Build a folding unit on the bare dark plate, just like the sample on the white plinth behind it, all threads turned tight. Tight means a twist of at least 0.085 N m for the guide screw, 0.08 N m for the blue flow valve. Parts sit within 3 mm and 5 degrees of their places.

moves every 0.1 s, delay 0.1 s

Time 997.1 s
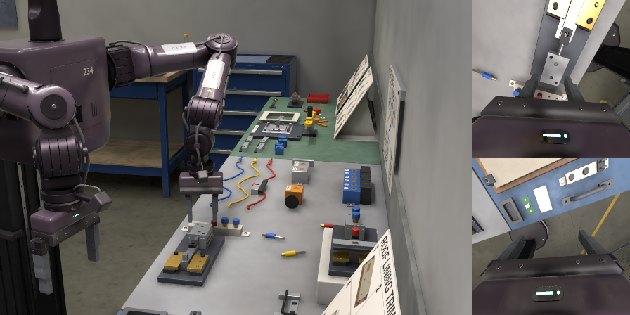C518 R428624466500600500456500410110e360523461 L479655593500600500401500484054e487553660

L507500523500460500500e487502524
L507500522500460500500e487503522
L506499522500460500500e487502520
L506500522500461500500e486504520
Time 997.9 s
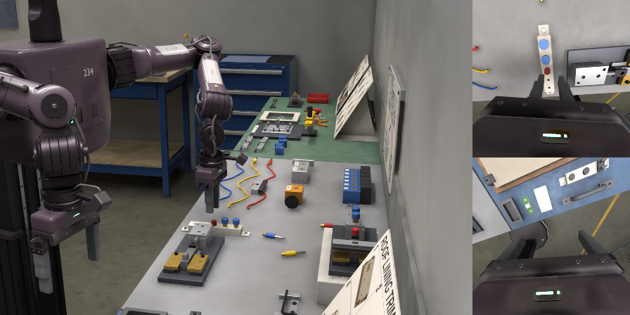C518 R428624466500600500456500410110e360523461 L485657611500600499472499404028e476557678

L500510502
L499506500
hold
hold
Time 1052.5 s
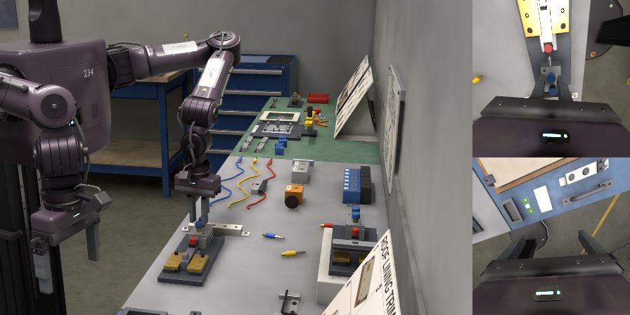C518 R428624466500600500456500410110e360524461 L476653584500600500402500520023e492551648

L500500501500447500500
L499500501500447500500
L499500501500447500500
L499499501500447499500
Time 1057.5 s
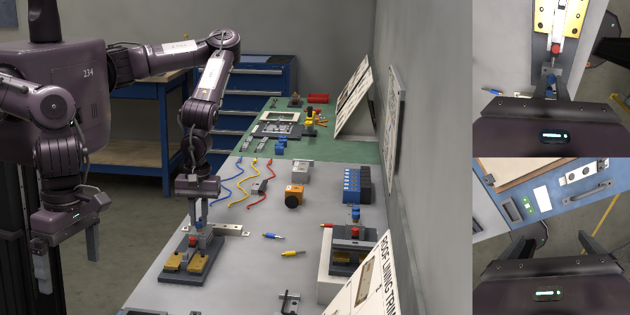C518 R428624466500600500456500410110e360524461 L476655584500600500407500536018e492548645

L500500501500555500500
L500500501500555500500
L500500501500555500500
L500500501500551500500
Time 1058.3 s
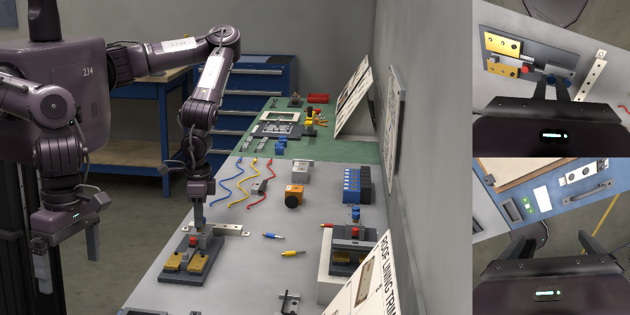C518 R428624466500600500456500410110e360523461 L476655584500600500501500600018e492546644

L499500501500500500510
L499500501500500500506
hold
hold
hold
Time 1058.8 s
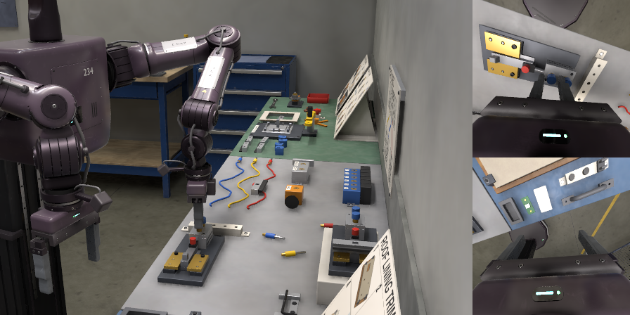C518 R428624466500600500456500410110e360523461 L476655583500600500501500600023e492546644

hold
L499497502500496500500
L500494501500489500500
L500494501500476500500
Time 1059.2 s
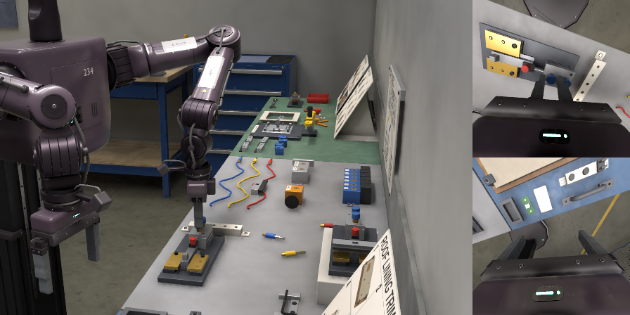C518 R428624466500600500456500410110e360523461 L476654584500600500494500600024e492546645

L499497501500459500500e500503504
L499500501500450500500
L500500501500447499500
L500499501500447499500
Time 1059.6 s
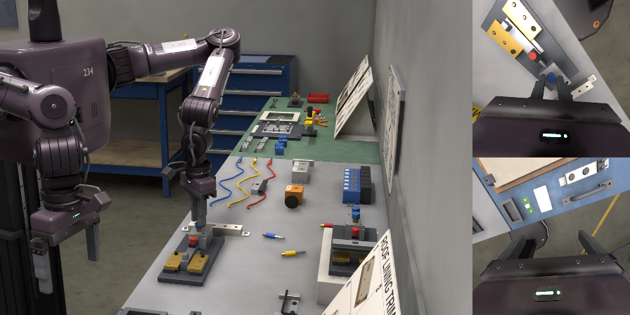C518 R428624466500600500456500410110e360523461 L476653584500600500431500572024e492549647

L499499501500447500500e500506502
L499500501500447500500
L499500501500447500500
L500500501500447500500
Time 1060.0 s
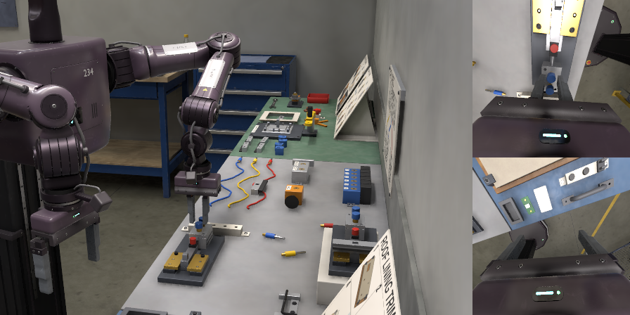C518 R428624466500600500456500410110e360524461 L476653584500600500400500500024e492552648

L500500501500446500500e500505502
L499499501500447499500
L499499501500447499500
L499500501500447500500
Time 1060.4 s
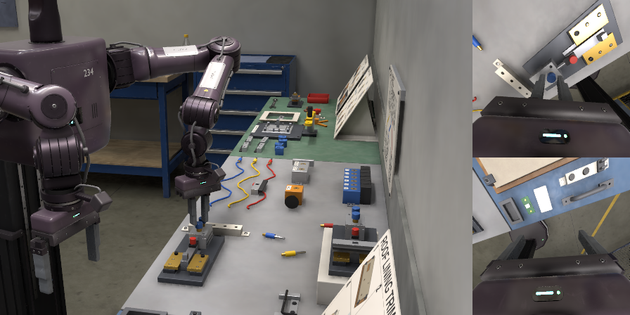C518 R428624466500600500456500410110e360524461 L476653584500600500431500427024e491555649

L500500501500447500500e500504500
L499500501500447500500
L499499501500447500500
L499499501500447500500
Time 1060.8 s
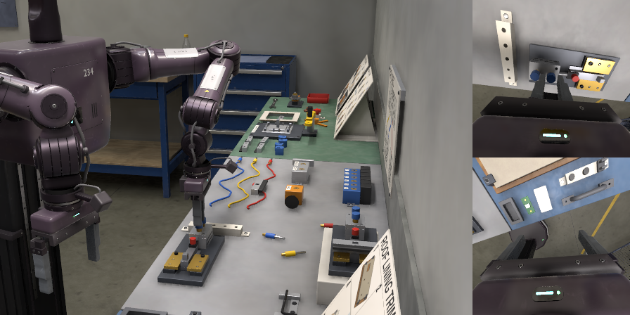C518 R428624466500600500456500410110e360523461 L476653584500600500505500400024e491557650

L499500501500447500500e500505500
Re503500500 L499500501500447500500e501496497
L500499501500447500500e501495496
L499499501500447500500
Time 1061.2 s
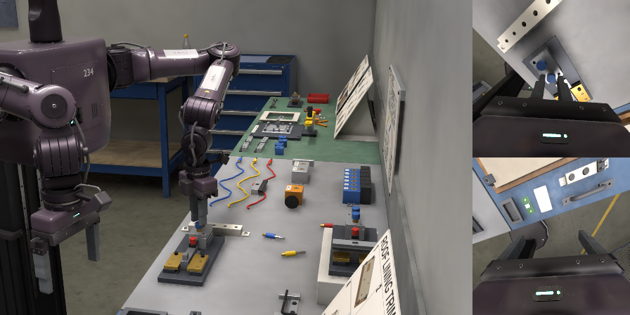C518 R428624466500600500456500410110e360524461 L476653584500600500576500435024e491557650

L499500501500446500500
L499500501500447500500e501501498
L500499501500447500500e501493495
L500501501500455500500
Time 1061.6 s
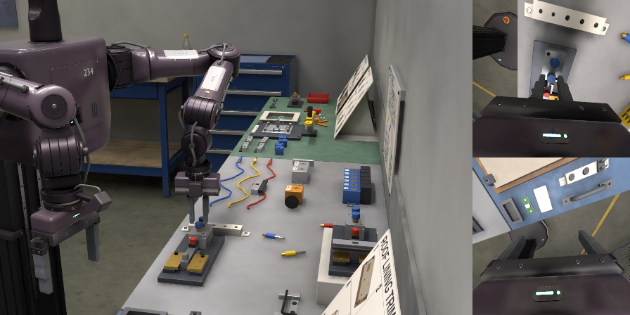C518 R428624466500600500456500410110e360523461 L476653584500600500599500510024e491557650

L499505501500469500500
L499505501500483500500
L499502501500493500500
hold
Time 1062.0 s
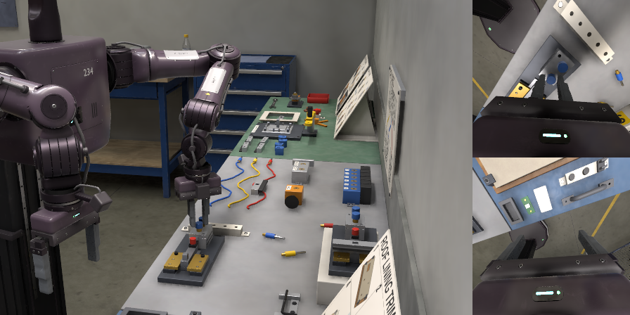C518 R428624466500600500456500410110e360523461 L476655584500600500591500541024e491559650

hold
L499500501500501500476
hold
hold
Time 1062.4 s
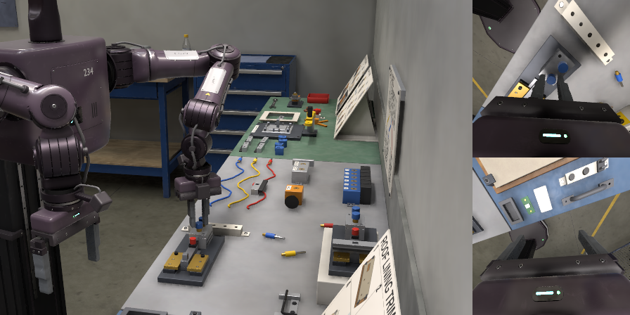C518 R428624466500600500456500410110e360523461 L476655584500600500592500540024e491559650

L500499501
hold
hold
L500499501500504500500
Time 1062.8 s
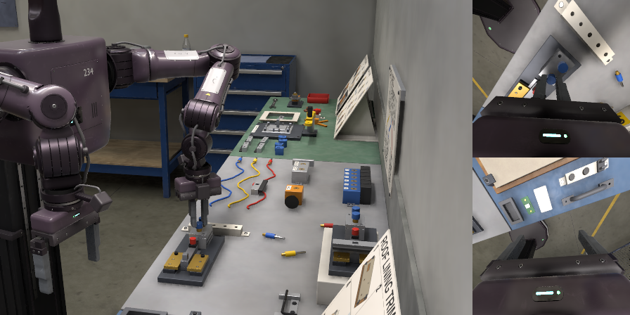C518 R428624466500600500456500410110e360523461 L476655584500600500592500540018e491559650

L500500501500511500500e501497497
L499500501500525499500
L499500501500541499500
L500500501500551500500e501492498
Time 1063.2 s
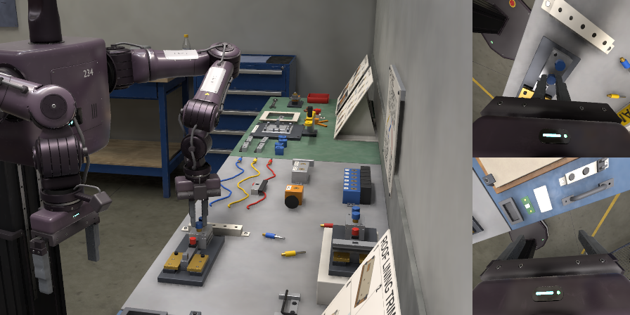C518 R428624466500600500456500410110e360524461 L476655584500600500600500504018e491558650

L500500501500554500500
L499500501500555500500
L499500501500555500500e501492496
L499500501500555500500
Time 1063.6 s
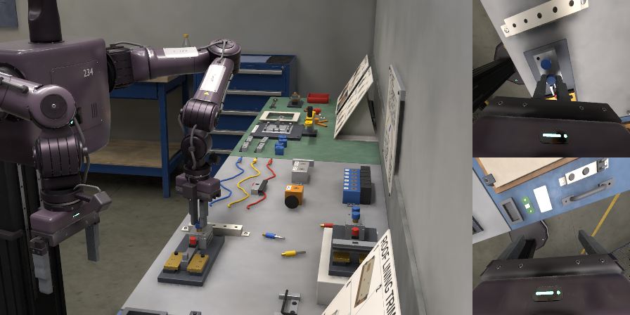C518 R428624466500600500456500410110e360524461 L476655584500600500570500429018e492554648

L499500501500555500500
L499500501500555500500e501491497
L499500501500554500500
L500500501500554500500
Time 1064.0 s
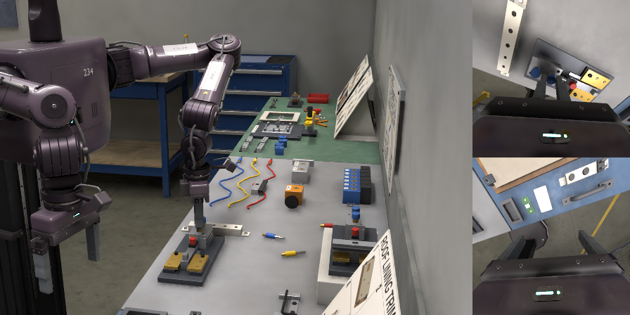C518 R428624466500600500456500410110e360523461 L476655584500600500494500400018e492551646

L500500501500555500500
L500500501500555500500e500490495
L499499501500555500500e500497498
L499499501500555500500
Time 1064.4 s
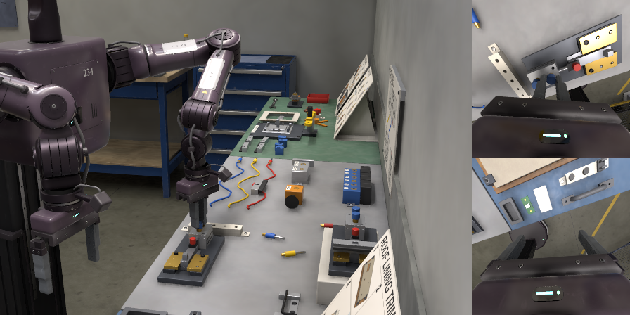C518 R428624466500600500456500410110e360524461 L476655584500600500422500437018e492549645

L500499501500555500500
L500499501500554500500e500499499
L500499501500554500500e500504501
L499499501500555500500
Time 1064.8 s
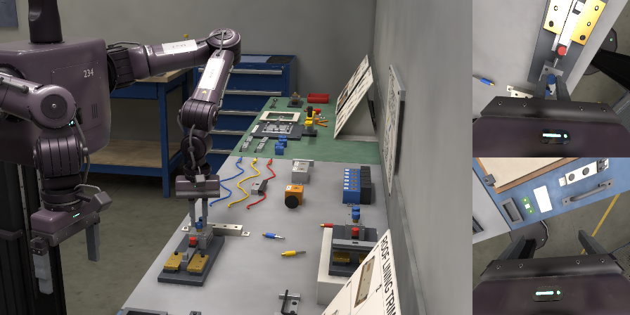C518 R428624466500600500456500410110e360524461 L476655584500600500401500516018e492549645

L500499501500555500500
L500499501500555500500e500502500
L500499501500555500500
L499499501500554500500
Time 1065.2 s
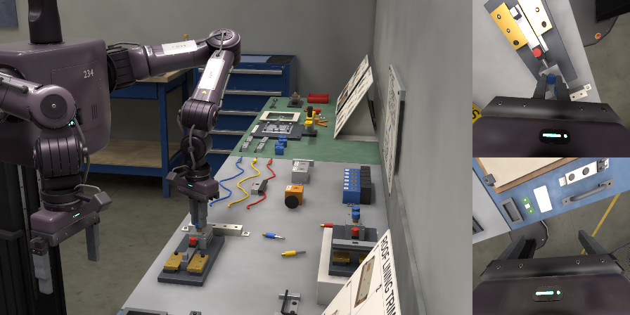C518 R428624466500600500456500410110e360524461 L476655584500600500445500584018e492549645

L499499501500555500500
L499499501500543500500
L500499501500520500500
hold
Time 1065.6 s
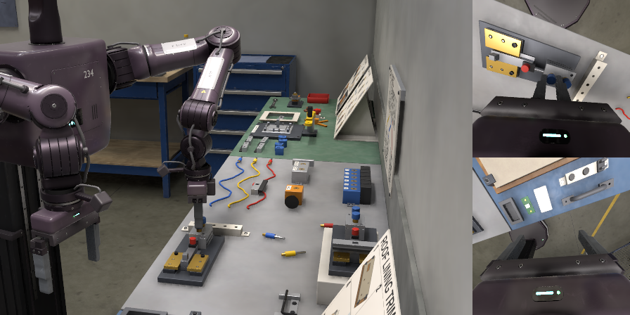C518 R428624466500600500456500410110e360524461 L476655584500600500501500600018e492547644

hold
hold
L499499501500500500500
L499499502
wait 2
L499499502500500500510
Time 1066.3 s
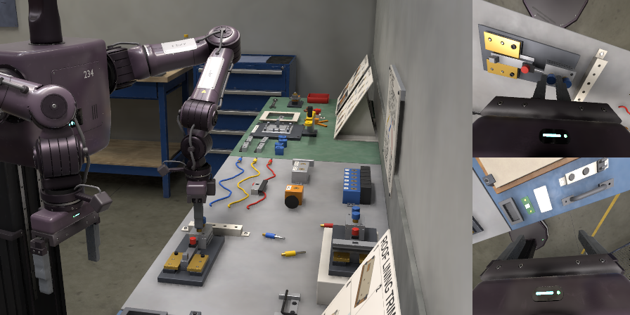C518 R428624466500600500456500410110e360524461 L476655584500600500502500600018e492547645

L499499502500500500505
hold
hold
L499497502500496500500
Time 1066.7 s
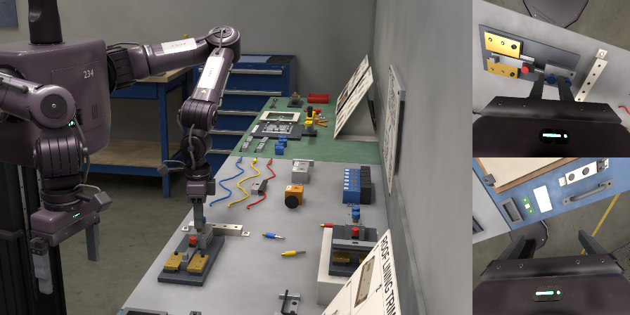C518 R428624466500600500456500410110e360524461 L476655584500600500502500600028e492547645

L499494502500488500500
L500493501500475500500
L500496501500460500500e500502499
L499499501500451500500
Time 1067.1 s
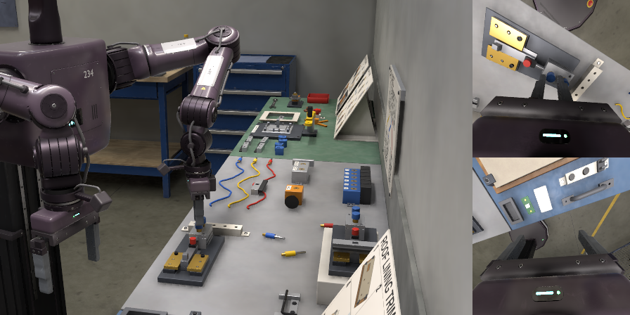C518 R428624466500600500456500410110e360524461 L476653584500600500465500594023e491547646

L499500501500448500500
L499500501500447500500
L500500501500447500500
L500500501500447500500e501505502
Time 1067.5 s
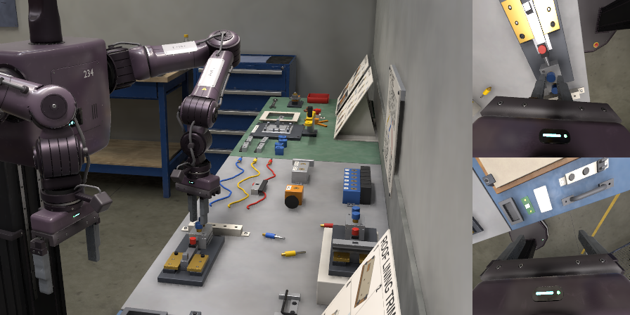C518 R428624466500600500456500410110e360524461 L476653584500600500413500549023e491550647

L499500501500447500500
L499500501500447500500
L499500501500447500500
L500499500500447499500
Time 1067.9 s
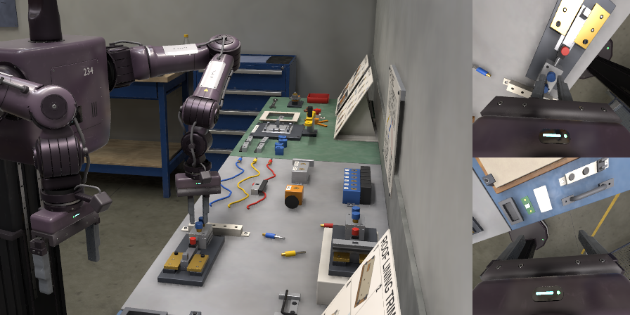C518 R428624466500600500456500410110e360523461 L476653584500600500408500461023e491554649

L500499501500447499500e500503500
L499500501500447500500
L499500501500447500500
L499499501500447500500
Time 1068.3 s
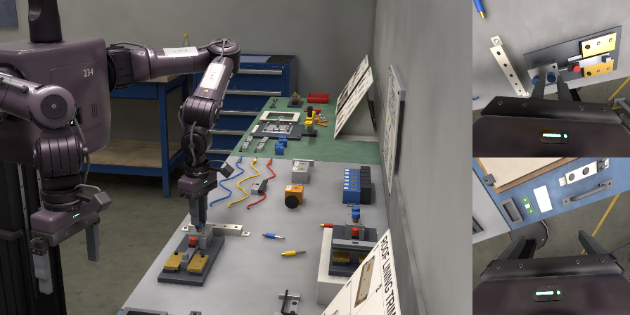C518 R428624466500600500456500410110e360524461 L476653584500600500464500407023e491556650

L499499501500447500500
Re502499500 L499500501500447500500e500504501
L500500501500447500500
Re503499500 L499499501500447500500e501495497
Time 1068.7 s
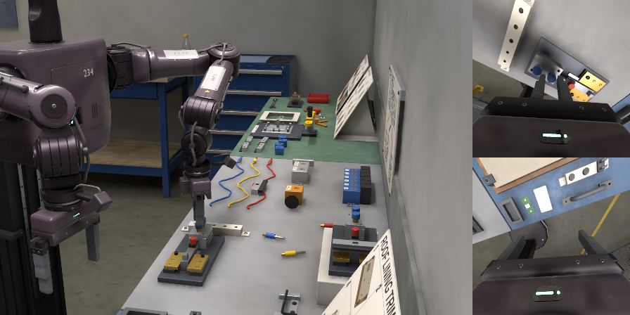C518 R428624466500600500456500410110e360524461 L476653584500600500543500410023e491559651

L499499501500447500500
L499501501500456500500e501501498
L499506501500469500500
L500506501500483500500
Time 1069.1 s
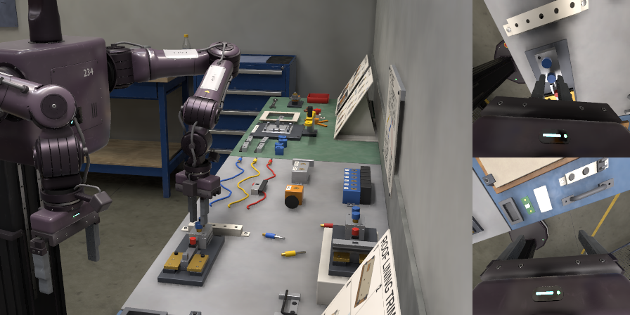C518 R428624466500600500456500410110e360523461 L476654584500600500589500455023e491558651

L499503501500493500500
hold
L499499501
L500499501500501500477
hold
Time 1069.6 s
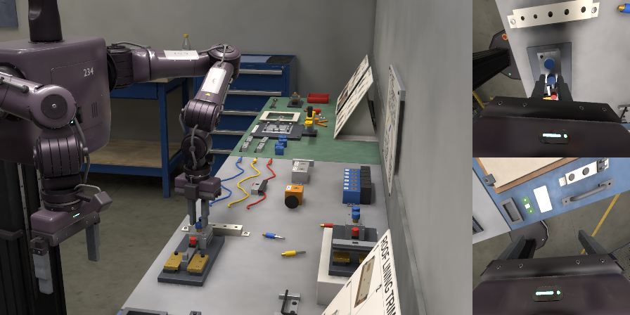C518 R428624466500600500456500410110e360523461 L476655584500600500592500460023e491559651

hold
hold
hold
hold
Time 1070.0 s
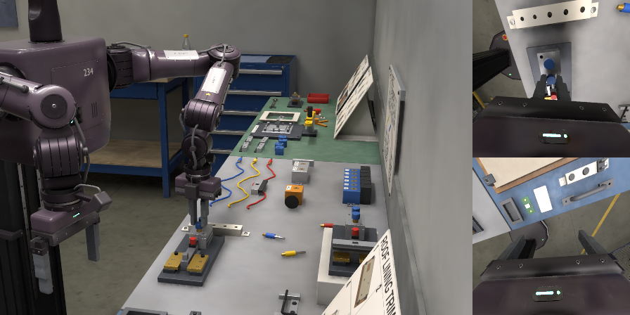C518 R428624466500600500456500410110e360523461 L476655584500600500591500460018e491559651

L499500501500504500500
L499500501500511500500
L499500501500525500500
L499500501500541500500e501494497
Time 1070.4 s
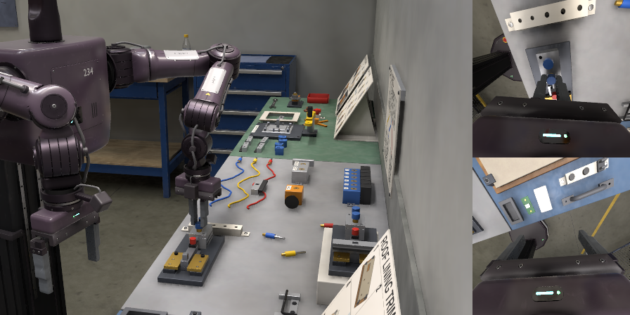C518 R428624466500600500456500410110e360523461 L476655584500600500586500448018e491559650

L499500501500551500500
L499500501500554500500
L499500501500555500500e501494497
L499500501500555500500
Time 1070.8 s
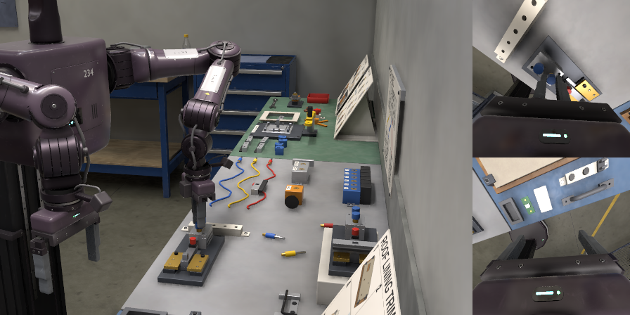C518 R428624466500600500456500410110e360524461 L476655584500600500526500403018e492556649

L499500501500555500500e501492497
L499500502500555500500
L499500502500555500500e501490495
L499500502500555500500
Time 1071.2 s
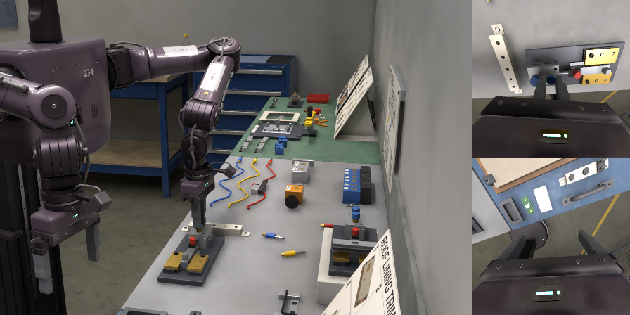C518 R428624466500600500456500410110e360523461 L476655584500600500445500416018e492552647

L499500502500555500500
L499500502500554500500
L499500502500555500500
L499500502500555500500
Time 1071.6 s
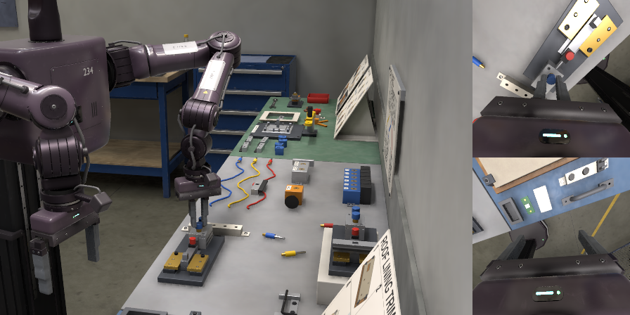C518 R428624466500600500456500410110e360523461 L476655583500600500401500484018e492549646

L499500502500554500500e500498498
L500500503500555500500
L500500502500555500500
L500499501500555500500
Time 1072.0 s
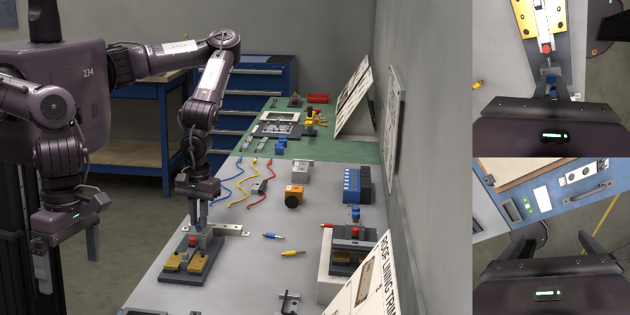C518 R428624466500600500456500410110e360524461 L476655584500600500422500562018e492548646

L499499501500556500500
L499499501500556500500
L499499502500543500510
L499499502500521500506
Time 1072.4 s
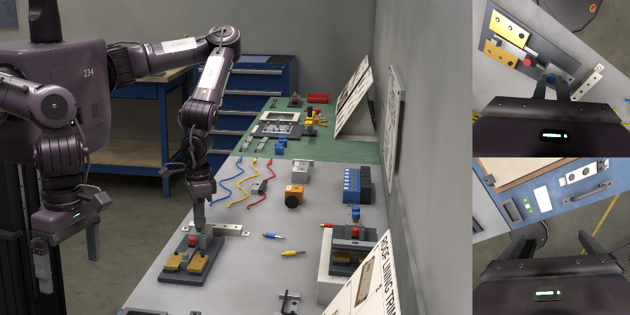C518 R428624466500600500456500410110e360524461 L476655584500600500491500600018e492545644

L499500502500506500500
hold
hold
hold
